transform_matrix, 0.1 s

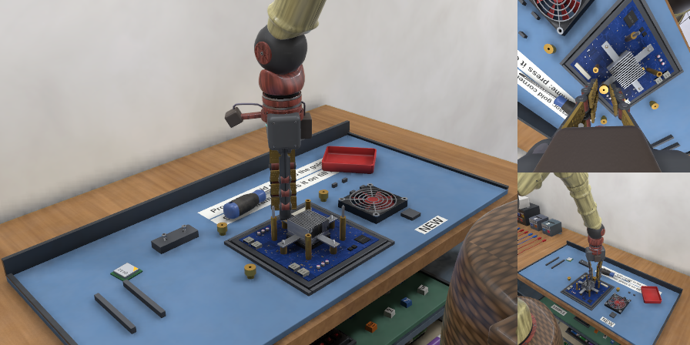R 529 144 69, 1 0 -100, -90 44 0, 24. Camera -304 622 596, 80 -41 -43, -48 -88 -4
matrix: -0.443 -0.896 0.006 0.529 -0.896 0.443 0.003 0.144 -0.005 -0.004 -1.000 0.069; gripper: 0.024

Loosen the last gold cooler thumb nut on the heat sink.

matrix: -0.812 -0.584 0.005 0.529 -0.584 0.812 -0.001 0.144 -0.003 -0.004 -1.000 0.069; gripper: 0.008
